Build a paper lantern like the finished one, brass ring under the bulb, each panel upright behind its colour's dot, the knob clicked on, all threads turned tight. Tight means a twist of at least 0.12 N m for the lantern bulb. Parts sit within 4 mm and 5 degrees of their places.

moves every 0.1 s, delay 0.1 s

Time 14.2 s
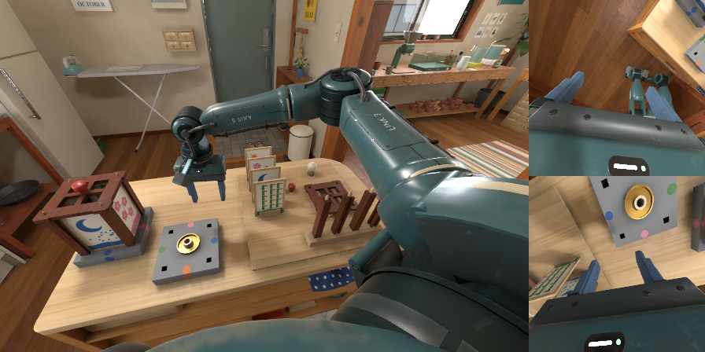C540 R467596348499600500400499495060e541530343 L375551240500600500581500558110e390507167 E465540

R543478543500511499496e536491498
R546484542500512499500e535495497
R550489541500514499500e536500496
R552492540500514500500e534501495
R553494538500514500500e533501493
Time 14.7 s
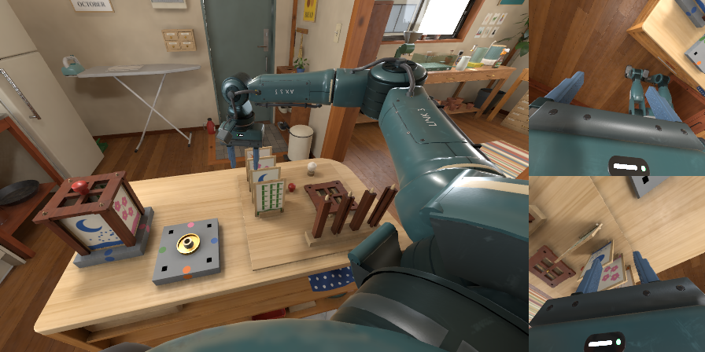C540 R491588371500600500402500517056e560528341 L375551240500600500581500558110e390507167 E465540

R554496537500514499500
R555499536500513499497
R554505535500512499497
R553512534501511500500
R551520533501510499500
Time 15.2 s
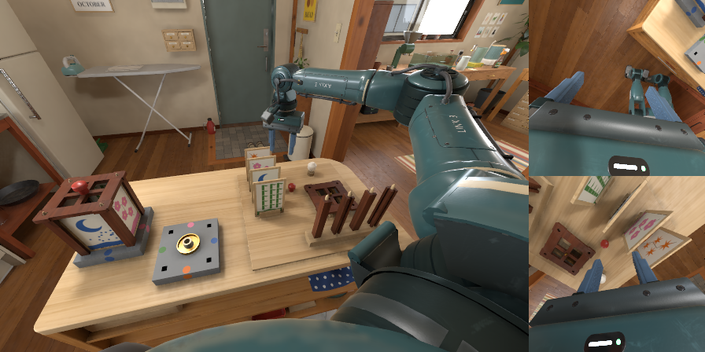C540 R520589390500600500408500540053e574531337 L375551240500600500581500558110e390507167 E465540

R548526531500509499500
R546533530500507500500
R544536529501507500500
R539534525501506500500
R530530520501505499500
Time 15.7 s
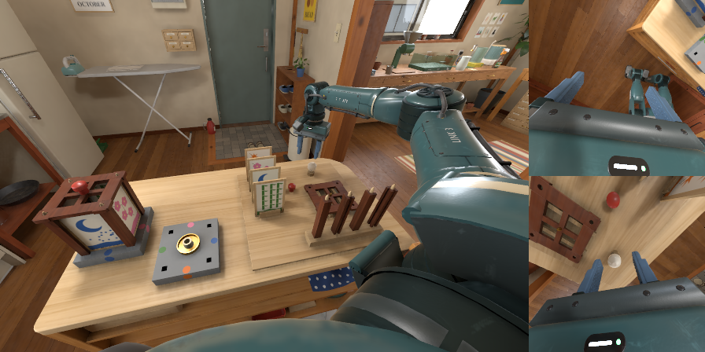C540 R544606405500600500415500552053e575539338 L375551240500600500581500558110e390507167 E465540

R517525512e490509505
R506518505500501500500e493505503
R501509501
hold
hold
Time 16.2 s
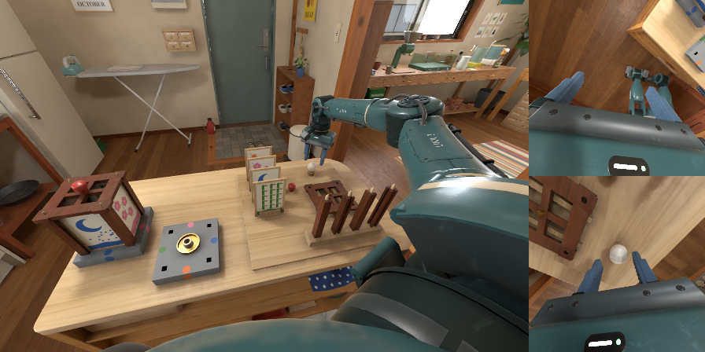C540 R549614408500600500416500554053e572542339 L375551240500600500581500558110e390507167 E465540

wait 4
R499500500
hold
hold
hold
R500513501500500500497
R500525502500500500496
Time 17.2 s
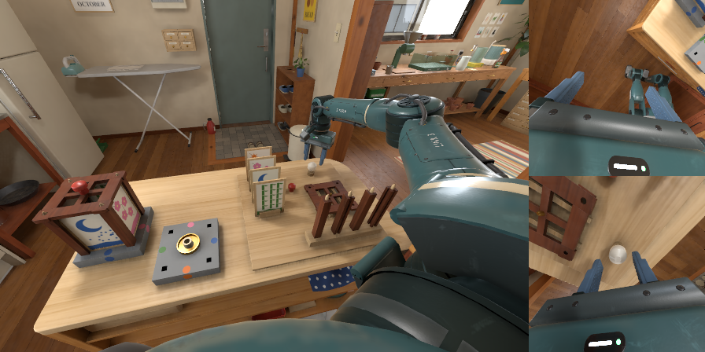C540 R548614408500600500416500554053e571543339 L375551240500600500581500558110e390507167 E465540

R500529501500500500496
R500525501500500500496
R500515500
hold
hold
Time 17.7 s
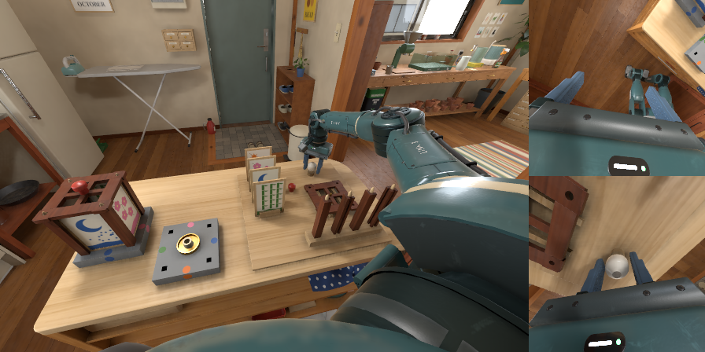C540 R548626409500600500416500555045e567548340 L375551240500600500581500558110e390507167 E465540

R501500500501500500496
R501500500
R500500500500500500496
hold
R499500500500500500496
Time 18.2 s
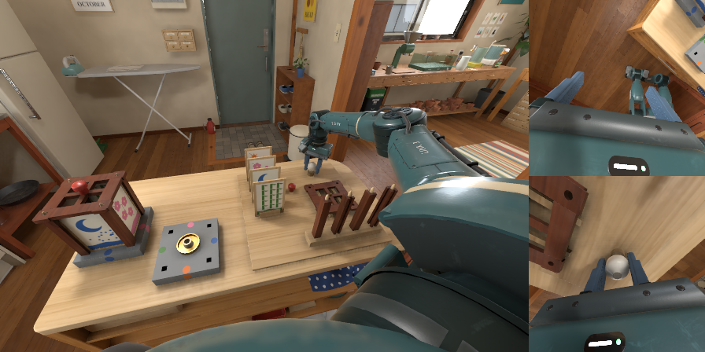C540 R548626409500600500416500555037e568548340 L375551240500600500581500558110e390507167 E465540

hold
R501500500500500500496
hold
R500500500500500500496
hold
